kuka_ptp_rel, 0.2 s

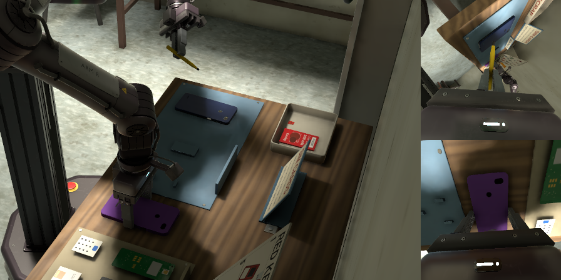R joints 71 100 -123 121 -42 -21 -58, 202 -408 796, 0 0 -100, -38 -93 0, 75. L joints -14 52 -24 115 -50 16 -38, 281 60 882, 1 -92 -39, 65 -29 71, 8. Torso joints 780. Base. Camera 292 -1293 1741, 5 76 -65, 100 -3 4

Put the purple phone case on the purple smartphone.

R: PTP_REL {A1 0.17, A2 0.87, A3 0.88, A4 0.82, A5 -1.23, A6 0.00, A7 0.17}
R: GRIP(65.4)
L: GRIP(0.0)
